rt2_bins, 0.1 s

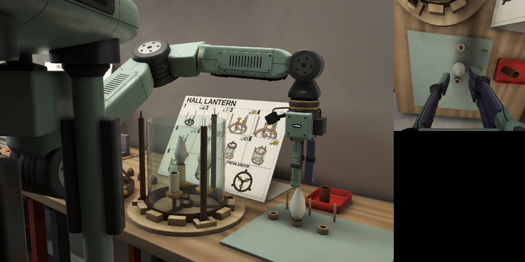R 420 -483 127, 0 0 -100, 90 -44 0, 40. Base. Camera -378 -348 367, 98 12 -18, 12 -99 0

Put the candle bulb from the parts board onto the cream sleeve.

0 128 128 124 128 128 128 170 128 128 128
